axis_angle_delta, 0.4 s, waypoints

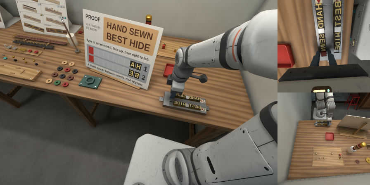R 362 104 41, 0 0 -100, -100 -6 0, 26. Base. Camera -8 170 541, 54 16 -83, 29 -96 0

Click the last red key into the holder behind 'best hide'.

position: 0.2 0.0 1.4; rotation: 0.02 -0.01 1.00 0.5
base: 0.0 0.0 0.0
